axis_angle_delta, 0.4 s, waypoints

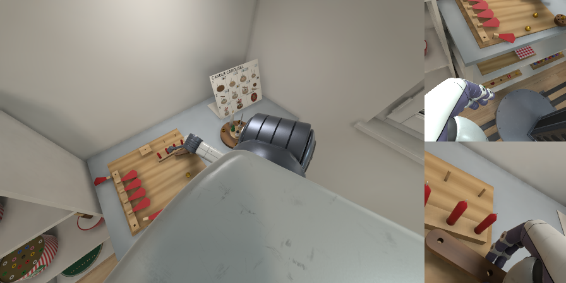R 430 -366 818, 0 0 -100, 76 -65 0, 24, tips 15 27 125, 23 65 126, 6 65 125, -10 41 57, -21 40 52. L 151 333 1006, -57 -37 -74, -79 49 37, 96, tips 15 12 123, 21 -106 124, 4 -106 125, -13 -107 122, -28 -104 102. Base. Head -58 55. Camera 88 -61 1521, 30 -49 -82, -85 -53 0

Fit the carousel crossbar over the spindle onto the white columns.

right position: -3.9 -6.2 7.1; rotation: 0.00 -0.01 -1.00 15.9; gripper: 0.9; thumb: 0.1 1.1 -0.2; index: -0.1 -0.4 -0.2; middle: 0.0 -0.5 -0.2; ring: -0.1 0.1 -0.1; little: 0.0 0.1 -0.1
left position: 0.0 0.0 0.0
base: 0.0 0.0 0.0
head: 0.1 0.0
